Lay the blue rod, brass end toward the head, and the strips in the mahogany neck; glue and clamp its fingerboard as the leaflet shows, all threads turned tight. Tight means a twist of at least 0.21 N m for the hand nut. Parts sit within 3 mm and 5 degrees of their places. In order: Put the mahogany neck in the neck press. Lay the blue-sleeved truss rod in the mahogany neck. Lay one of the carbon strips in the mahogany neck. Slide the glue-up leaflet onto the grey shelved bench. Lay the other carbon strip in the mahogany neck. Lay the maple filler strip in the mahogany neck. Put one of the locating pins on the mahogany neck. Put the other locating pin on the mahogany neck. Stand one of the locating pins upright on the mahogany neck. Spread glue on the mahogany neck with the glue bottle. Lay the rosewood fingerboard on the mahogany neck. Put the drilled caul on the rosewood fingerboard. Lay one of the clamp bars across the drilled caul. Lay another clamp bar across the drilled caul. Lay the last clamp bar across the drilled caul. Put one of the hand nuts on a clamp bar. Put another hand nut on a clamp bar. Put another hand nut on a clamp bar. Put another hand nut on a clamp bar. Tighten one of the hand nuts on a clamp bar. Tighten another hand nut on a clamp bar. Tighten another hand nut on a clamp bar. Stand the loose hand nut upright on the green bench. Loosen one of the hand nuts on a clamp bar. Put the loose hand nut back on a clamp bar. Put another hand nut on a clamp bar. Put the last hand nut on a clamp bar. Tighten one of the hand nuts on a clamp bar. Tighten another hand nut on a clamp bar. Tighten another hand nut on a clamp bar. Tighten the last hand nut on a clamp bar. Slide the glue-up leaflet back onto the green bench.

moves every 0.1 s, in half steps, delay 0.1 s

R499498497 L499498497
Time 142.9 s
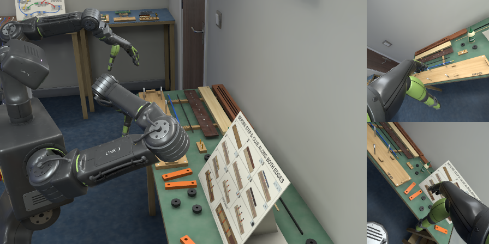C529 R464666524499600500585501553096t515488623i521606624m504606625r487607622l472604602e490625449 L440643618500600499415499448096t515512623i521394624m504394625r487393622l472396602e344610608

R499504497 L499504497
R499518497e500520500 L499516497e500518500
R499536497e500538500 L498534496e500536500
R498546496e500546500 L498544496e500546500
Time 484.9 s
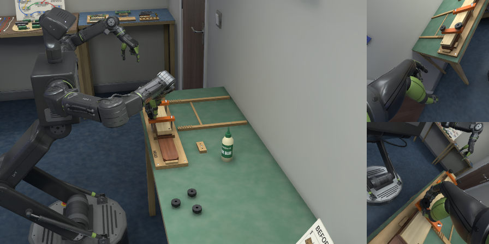C529 R465704631501600502449499586022t515528624i524568625m506564624r490543556l478542551e440659548 L426693774501600500407501537049t515497625i515410626m506456574r490460566l479461560e336676781

R497502498499546502500t502517495i498490497m501497499
R497500498496586502500t502513496i499492498m500498499
R497500498497598501500t501505499i500497500m500499500e451474457
R497500498500590500500t501499500i500501500m499500500
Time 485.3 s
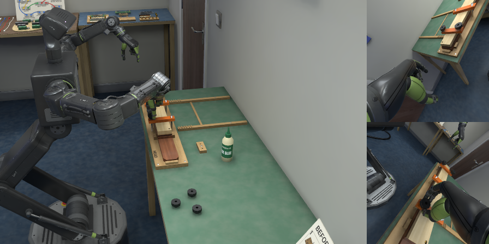C529 R465704630500600500479500598023t514528624i523567625m506564624r490543556l478542551e435658542 L426693774501600500407501537049t515497625i515410626m506456574r490460566l479461560e336676781

R497500498503578499500t501498500i500503500m500503500
R498500499503548499500t502496500i500505500m500505500e481486488
R498498499i500505500
Ri500501500m500502500
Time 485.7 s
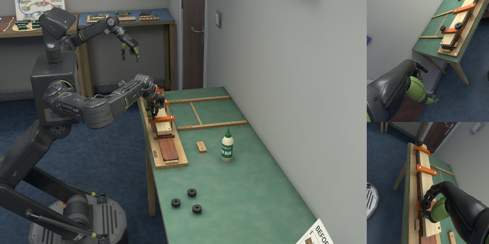C529 R465704630500600500532500595030t513524624i524570625m506567624r490543556l478542551e428654537 L426693774501600500407501537049t515497625i515410626m506456574r490460566l479461560e336676781

Rt500498500r500500501l500500501
Rt500498500i500499500m500502501r500498503l501498503
Rr500497504l501497504
R500500496i500501500m501503501r500497504l500499504
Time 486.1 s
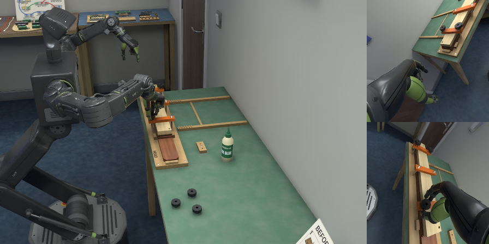C529 R465704630500600500533500594035t514521624i524572625m506570624r490542558l478541553e428653537 L426693774501600500407501537049t515497625i515410626m506456574r490460566l479461560e336675781

Rr500499506l500499503
hold
Rl501500502
Rr500500502l501500502
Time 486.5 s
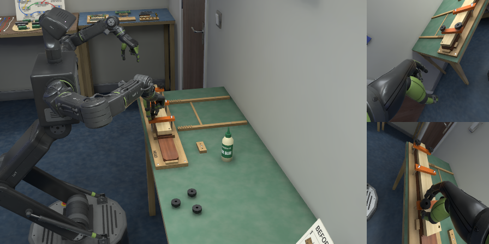C529 R465704630500600500533500594036t514521624i524572625m507572625r490540565l478539557e428654537 L426693774501600500407501537049t515497625i515410626m506456574r490460566l479461560e336675781

hold
Rr500500501l500500502 Li500499500m500500501
Lt500504500i502495500m499499513
Lt500509500i505491500m498487534
Lt500513499i506490500m499457547
Lt500511499i506490499m501446535
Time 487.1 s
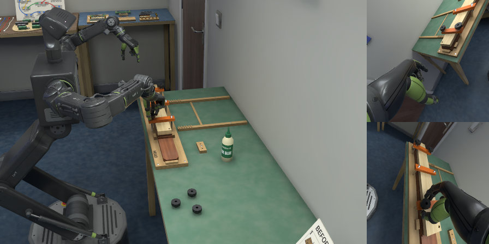C529 R465704630500600500533500594037t514521624i524573625m507573625r490540566l478539560e428654537 L426693774501600500407501537057t515502625i518404626m505455590r490460566l479461560e336675781

Lm502453515
Li502497499m502475501
Lm500489499
hold
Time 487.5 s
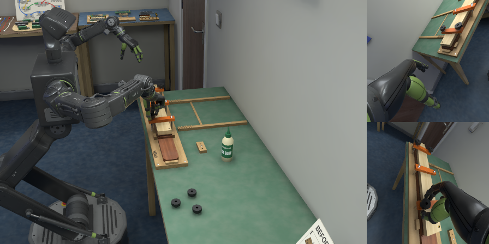C529 R465704630500600500533500594037t514521624i524573625m507573625r490540566l478539560e428654537 L426693774501600500407501537096t515512623i523396625m506397626r490460566l479461560e336675781

hold
hold
R499488497
R499474497t501496500i500504500m500504500
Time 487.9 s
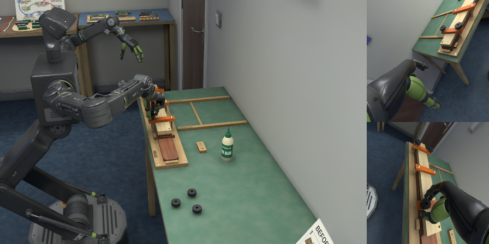C529 R465704630500600500533500594037t515521624i524573625m507573625r490540566l478539560e428654537 L426693774501600500407501537096t515512623i524396625m506393625r490460566l479461560e336675781

R505452489500502500500
R510440473500504500500t500497500
R522454438500510500500
R536478405499514502500
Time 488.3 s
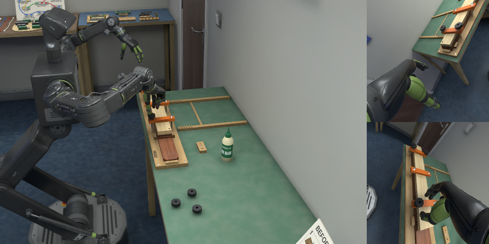C529 R467694626501600500535500594044t515517624i524576625m507576625r490540566l478539560e426652536 L426693774501600500407501537096t515512623i524396625m506393625r490460566l479461560e336675781

R544492386500516500500e448524462
R543498383500518500500
R545498384500518500500
R545500384499518502500
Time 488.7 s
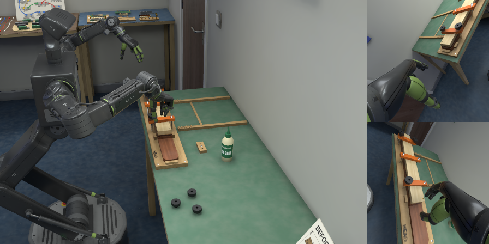C529 R476693602500600500547500588044t515517624i524576625m507576625r490540566l478539560e415657528 L426693774501600500407501537096t515512623i524396625m506393625r490460566l479461560e336676781

R545500384497520501500
R545500384498520499500
R547498385498520499500
R545498384500520500500
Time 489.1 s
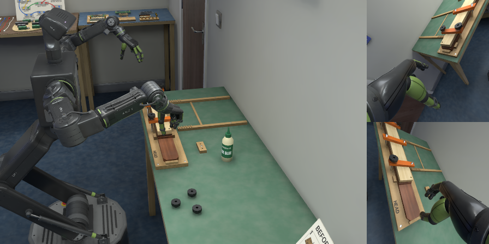C529 R486693577500600500559500581044t515517624i524576625m507576625r490540566l478539560e409663524 L426693774501600500407501537096t515512623i524396625m506393625r490460566l479461560e336676781

R544498386500520500500
R544500386498522499500e505490503
R547498385497522501500
R545498387498522499500
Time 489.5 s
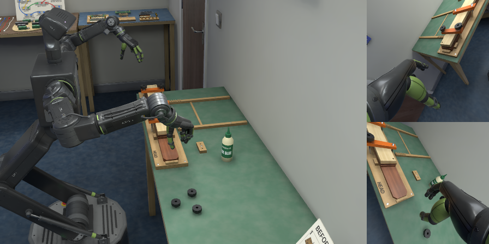C529 R496692552500600501571499570044t515517624i524576625m507576625r490540566l478539560e409663524 L426693774501600500407501537096t515512623i524396625m506393625r490460566l479461560e336676781

R545514391498522499500
R541530401498520499500
R530558427498514499500
R519580455498508499500
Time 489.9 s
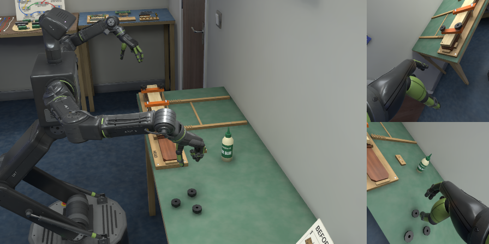C529 R506697530500600501581499559044t515517624i524576625m507576625r490540566l478539560e415661527 L426693774501600500407501537096t515512623i524396625m506393625r490460566l479461560e336676781

R510586480
R505576496498502499500
R499554502
R499534502
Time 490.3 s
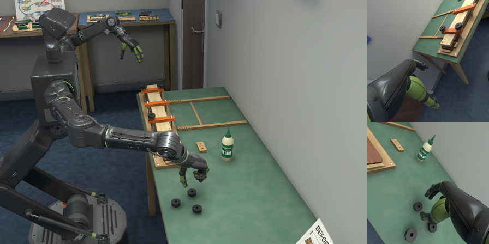C529 R508715526500600501582500557044t515517624i524576625m507576625r490540566l478539560e417665528 L426693773501600500407501537096t515512623i524396625m506393625r490460566l479461560e336676781

R499514502
hold
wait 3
R499498502
R500496504
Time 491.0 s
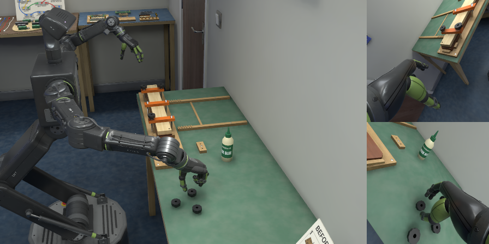C529 R508718526500600500582499557044t515517624i524576625m507576625r490540566l478539560e417667528 L426693774501600500407501537096t515512623i524396625m506393625r490460566l479461560e336676781

hold
hold
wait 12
R500506500t500502500
R500514500t500507500i500498500m500497500r500501499l501500499
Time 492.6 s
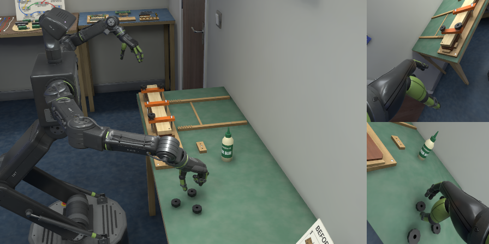C529 R508718526500600500582499557044t515517624i524576625m507576625r490540566l478539560e417667527 L426693774501600500407501537096t515512623i524396625m506393625r490460566l479461560e336676781

R497524501t500503500i500499500m500499500r500501500l501500500e499498502
R499530502t501506499i500497500m500497499r500500499l501500499
R499524502t500497500i500499500m499500500r500500501l500500501
R500518500t500504500i500495500m500495500
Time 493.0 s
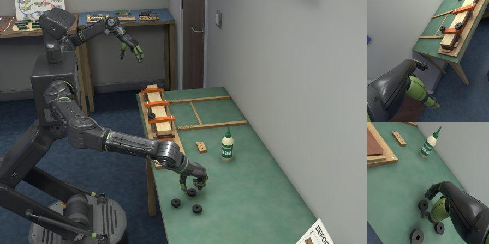C529 R508723526500600500582499557037t515522624i524575625m507574625r490540566l479539559e417667528 L426693774501600500407501537096t515512623i524396625m506393625r490460566l479461560e336676781

R500508500t500508501i500489501m500489501
Rt500503501i500495501m500495501
Rt500507499i500497499m500498499r500500499l500500499
Rt502518494i499494497m500494496r500500497l500500497
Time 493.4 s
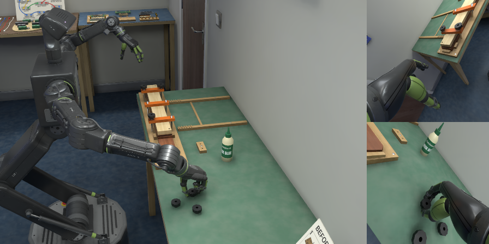C529 R508725526501600501582499557027t515525625i524568626m506568626r490540567l479539560e418668528 L426693774501600500407501537096t515512623i524396625m506393625r490460566l479461560e336676781

Rt503528490i498488496m499489495l501500497
R499496502i498487496m499488495r500500497
R499486502t502526490i498484495m499486495r500500497l501501498
R500470500t501518494i499487497m500490497l501500498
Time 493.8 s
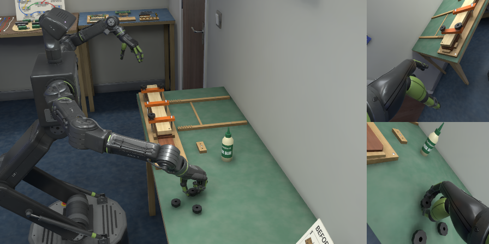C529 R508725526500600500582499557024t516530624i524569625m505567624r490540563l479539557e418668528 L426693773501600500407501537096t515512623i524396625m506393625r490460566l479461560e336676781

R498446499t501517495i498488497m501492498r500500497l500500498
R497424501r500500497l500500498 L499496502t500490501i500506500m500507500
R498406506500498500500l500500498 L500488500t500484501i500512500m500513500
R497398512499494502500r500501497l500501498 L502478497500496500500t500485501i500512500m500513500
